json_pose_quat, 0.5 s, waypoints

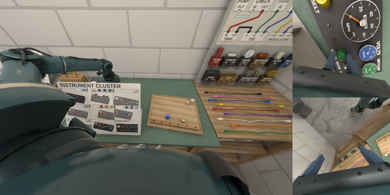R 313 -475 446, 0 0 -100, 0 100 0, 110. L 424 503 81, 1 0 -100, 99 -16 1, 32. Base. Head 31 47. Camera 97 41 579, 58 35 -73, 52 -86 0
{"right": {"position": [0.313, -0.475, 0.446], "rotation": [0.001, 0.000, 1.000, -0.001], "gripper": 0.110}, "left": {"position": [0.424, 0.503, 0.081], "rotation": [0.004, 0.763, 0.646, 0.002], "gripper": 0.032}, "base": [0.000, 0.000, 0.000], "head": [0.541, 0.821]}

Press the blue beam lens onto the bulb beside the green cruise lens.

{"right": {"position": [0.313, -0.475, 0.445]}, "left": {"position": [0.424, 0.503, 0.104], "rotation": [0.003, 0.763, 0.646, 0.000]}, "head": [0.540, 0.820]}
